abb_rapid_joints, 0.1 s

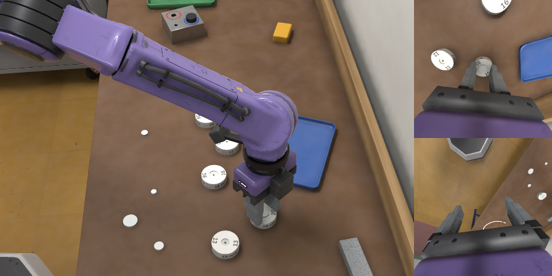R joints 140 1 64 85 116 93 -142, 418 72 284, 0 0 -100, 0 100 0, 94. L joints 111 7 -38 65 58 -67 -28, 562 495 28, 0 0 -100, 0 100 0, 31. Torso joints 707. Camera 947 69 808, -53 43 -73, 67 74 -5
T_ROB_R: MoveAbsJ [140.5,0.8,63.6,85.1,116.1,93.4,-142.3], vmax, fine, tool0;
T_ROB_R: g_MoveTo 94.0;
T_ROB_L: MoveAbsJ [110.6,6.7,-37.8,65.3,58.5,-66.5,-27.8], vmax, fine, tool0;
T_ROB_L: g_MoveTo 31.0;
Set_torso [707.0];

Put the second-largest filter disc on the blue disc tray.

T_ROB_L: MoveAbsJ [110.5,6.7,-37.7,65.1,58.4,-66.6,-27.7], vmax, fine, tool0;
T_ROB_L: g_MoveTo 15.0;
